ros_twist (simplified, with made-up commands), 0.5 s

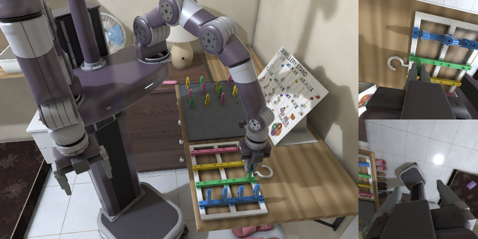R 280 -271 271, 1 0 -100, -34 -94 0, 94. L 516 185 87, 1 0 -100, -68 -73 0, 11. Base. Camera 743 -407 802, -53 56 -63, 74 67 -3

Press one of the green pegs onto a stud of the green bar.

right_twist: {linear: {x: -0.002, y: 0.000, z: 0.000}, angular: {x: 0.00, y: 0.00, z: 0.00}}
right_gripper: {position: 0.094}
left_twist: {linear: {x: 0.001, y: -0.001, z: -0.015}, angular: {x: 0.00, y: 0.00, z: 0.00}}
left_gripper: {position: 0.000}
cmd_vel: {linear: {x: 0.000, y: 0.000}, angular: {z: 0.000}}
